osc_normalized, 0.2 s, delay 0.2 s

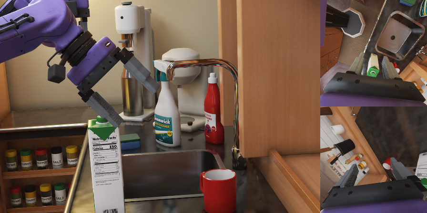R 603 -322 1223, 66 -8 -75, -68 35 -64, 94. L 459 33 1288, 0 0 -100, 97 24 0, 52. Camera 613 -1273 1442, 4 97 -23, 100 -5 -5

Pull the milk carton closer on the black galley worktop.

[0.118, 0.072, -0.096, -0.140, -0.282, 0.340, -1.00, 0.023, -0.082, -0.053, 0.003, 0.001, -0.445, -0.10]
